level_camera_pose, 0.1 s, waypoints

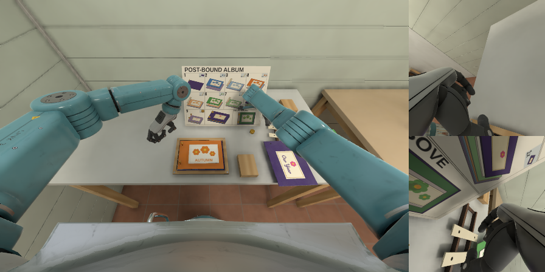R 350 524 462, 43 78 -45, 69 3 72, 22, tips 16 21 106, 16 73 108, 6 43 74. L -168 472 333, 3 100 1, 72 -3 70, 29, tips 17 -17 107, 16 -77 108, 6 -44 74. Base. Head 0 54. Camera 1434, 0 81 58, 100 0 0
R588631365543578455569503572022t500500500i500500500m500500500 L458618333503600501572497570029t500500500i500500500m500500500 B500500500 E500500

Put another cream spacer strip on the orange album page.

R594631365548580465557502582023m500500498 L458618333502600501571497570029t500501500 E503500
